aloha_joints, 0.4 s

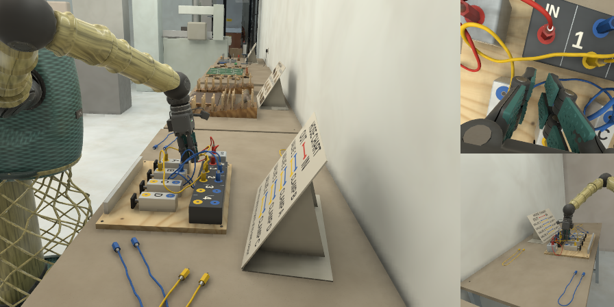R joints 131 50 45 125 -85 -63 71, 636 -231 89, 18 -1 -98, -8 -100 0, 16. Torso joints 582. Base. Camera 748 -1374 501, 1 94 -33, 100 -1 3
[2.294, 0.873, 0.780, 2.187, -1.486, -1.104, 1.235, 0.14, 0.582, 0.000, 0.000, 0.000]

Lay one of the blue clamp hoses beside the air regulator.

[2.282, 0.866, 0.773, 2.185, -1.499, -1.089, 1.244, 0.14, 0.582, 0.000, 0.000, 0.000]
